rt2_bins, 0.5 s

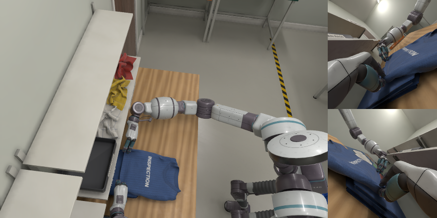R 926 -117 854, 24 57 -79, -6 82 57, 0, tips 21 50 152, 30 68 155, 6 66 152. L 923 119 855, 27 -49 -83, -4 85 -52, 0, tips 21 -53 151, 30 -72 155, 6 -66 153. Base. Camera 731 522 2194, 1 -59 -81, -99 -10 7

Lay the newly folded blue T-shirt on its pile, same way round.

0 129 128 127 128 128 128 255 128 128 128 128 128 128 128 128 128 128 128 128 128 128 128 255 128 128 128 128 128 128 128 128 128 151 129 128
